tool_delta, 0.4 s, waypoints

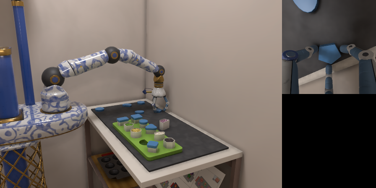R 113 517 1502, 0 100 0, 55 0 84, 60, tips 0 -38 146, 33 19 146, -34 19 146. Base. Camera 542, 0 27 96, 100 0 0

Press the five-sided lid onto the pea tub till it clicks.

R500500503500500500493t500505500i496498500m504498500 B500500500
